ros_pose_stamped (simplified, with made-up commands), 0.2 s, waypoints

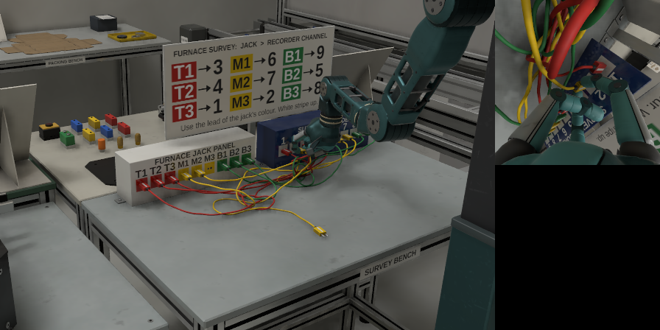R 613 -100 58, 69 1 -72, 72 1 69, 25, tips 0 29 106, 13 8 149, -16 9 151. Base. Camera -703 1017 730, 76 -53 -39, -56 -82 3
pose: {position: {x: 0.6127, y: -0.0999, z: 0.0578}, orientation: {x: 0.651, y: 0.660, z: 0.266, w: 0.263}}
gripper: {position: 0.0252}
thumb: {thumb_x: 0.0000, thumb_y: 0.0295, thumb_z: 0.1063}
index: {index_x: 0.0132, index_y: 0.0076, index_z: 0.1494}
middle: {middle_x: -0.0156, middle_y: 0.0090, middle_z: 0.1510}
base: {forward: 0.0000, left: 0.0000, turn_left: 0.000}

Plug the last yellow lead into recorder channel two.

pose: {position: {x: 0.6217, y: -0.0988, z: 0.0566}, orientation: {x: 0.651, y: 0.661, z: 0.267, w: 0.263}}
gripper: {position: 0.0102}
thumb: {thumb_x: 0.0000, thumb_y: 0.0298, thumb_z: 0.1061}
index: {index_x: -0.0009, index_y: -0.0004, index_z: 0.1413}
middle: {middle_x: -0.0006, middle_y: 0.0000, middle_z: 0.1421}
